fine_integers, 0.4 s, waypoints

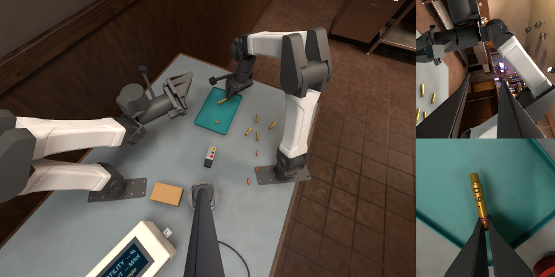R 411 -144 35, -2 11 -99, 90 43 3, 6. L 332 12 238, 42 -91 4, -38 -14 92, 36. Camera -96 -6 626, 47 -5 -88, -10 -99 0
41124,-14418,3504,-16271,-25920,-1313,647,33220,1185,23804,15694,204,6727,3560

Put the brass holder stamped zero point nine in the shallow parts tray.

41044,-14758,1671,-16312,-25862,-1264,179,33229,1187,23812,15685,204,6744,3560
